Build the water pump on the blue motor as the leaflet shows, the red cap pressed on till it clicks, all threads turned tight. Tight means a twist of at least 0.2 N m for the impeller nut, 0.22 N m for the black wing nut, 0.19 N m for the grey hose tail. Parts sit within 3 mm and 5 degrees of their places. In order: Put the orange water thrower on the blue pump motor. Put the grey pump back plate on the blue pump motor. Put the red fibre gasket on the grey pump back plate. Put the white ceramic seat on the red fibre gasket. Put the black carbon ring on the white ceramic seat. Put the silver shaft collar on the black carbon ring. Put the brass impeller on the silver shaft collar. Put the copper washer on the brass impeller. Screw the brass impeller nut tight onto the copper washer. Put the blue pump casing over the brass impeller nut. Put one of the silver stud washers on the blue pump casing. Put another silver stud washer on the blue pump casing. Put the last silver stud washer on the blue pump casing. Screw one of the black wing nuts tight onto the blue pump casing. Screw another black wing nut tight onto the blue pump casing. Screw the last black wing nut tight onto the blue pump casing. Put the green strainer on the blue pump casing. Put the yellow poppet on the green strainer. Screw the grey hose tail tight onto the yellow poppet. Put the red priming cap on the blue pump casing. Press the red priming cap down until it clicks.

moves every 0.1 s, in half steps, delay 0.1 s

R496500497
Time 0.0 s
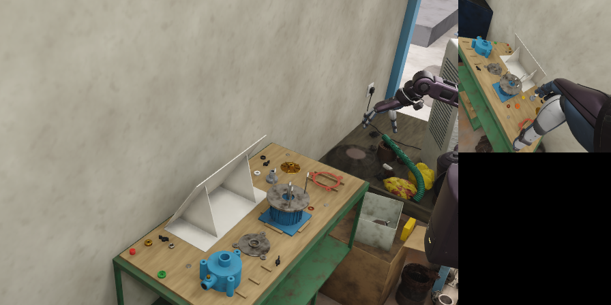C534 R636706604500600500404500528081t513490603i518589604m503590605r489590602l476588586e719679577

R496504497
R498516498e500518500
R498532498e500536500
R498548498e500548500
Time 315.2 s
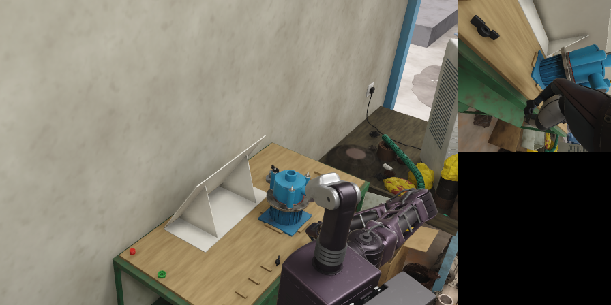C534 R590799563535590525442500581004t513526604i513548606m506538553r491536547l482535543e646725525

R477438524500474500500
R472424529500468500500
R469416533500464500500
R469412535500462500500
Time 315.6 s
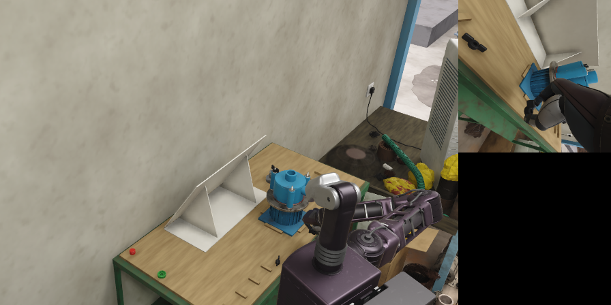C534 R586787569530590531428500569004t513526604i513548606m506538553r491536547l482535543e650723521

R469410537502460500500
R469412535502462500500
R469412535500462500500
R467416536500460498500
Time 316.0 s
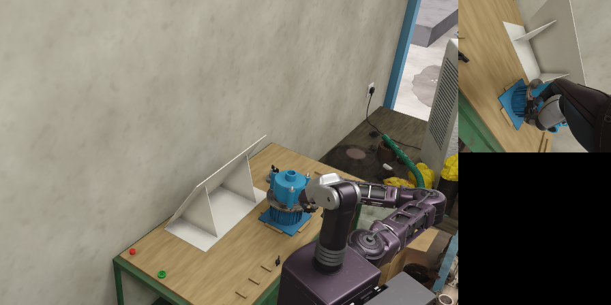C534 R580769576520590538412499548004t513526604i513548606m506538553r491536547l482535543e651721520

R469426537500460498500
R469440535500460500500
R469454535500462500500
R469464533502464500500
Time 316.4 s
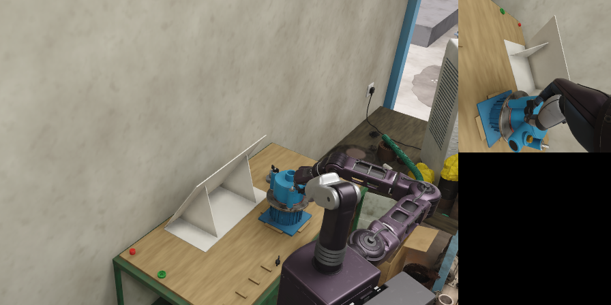C534 R573755584509590542403500523004t513526604i513548606m506538553r491536547l482535543e647719524

R472476529502468500500
R477484524502472500500
R483490517500478500500
R488494512500484500500
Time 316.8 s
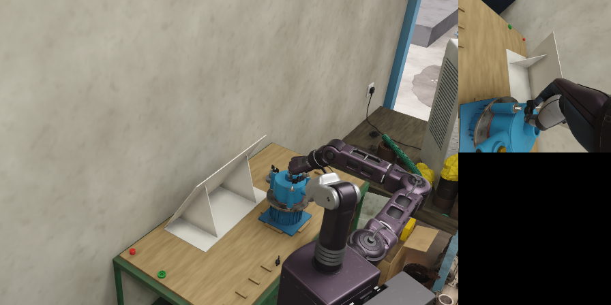C534 R568750590500590544400499501004t513526604i513548606m506538553r491536547l482535543e641716529

R493496505
R496498501
hold
hold
hold
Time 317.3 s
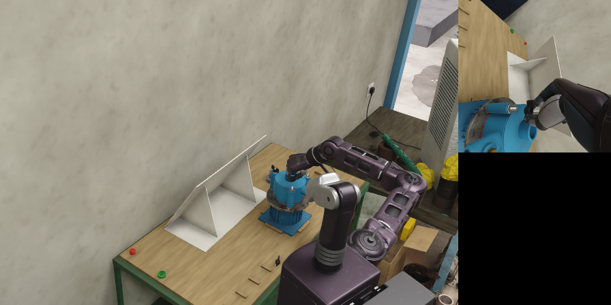C534 R567750591498590543400499496004t513526604i513548606m506538553r491536547l482535543e639716531

hold
hold
R501500496
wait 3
R497506493
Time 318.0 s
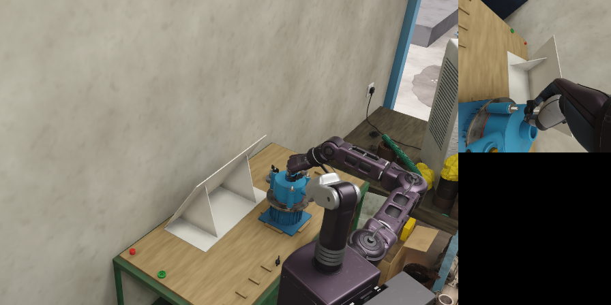C534 R567750591498590543400499496004t513526604i513548606m506538553r491536547l482535543e639716531

R496512491500500502500
R496516491
R497514495
R498516498
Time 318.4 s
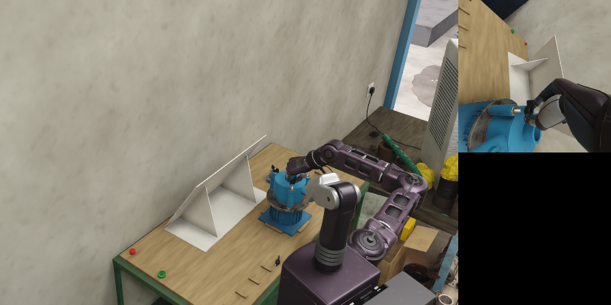C534 R566753590497590543400498496004t513526604i513548606m506538553r491536547l482535543e640716531

R498518498
R498520498
R498520498
R500516498
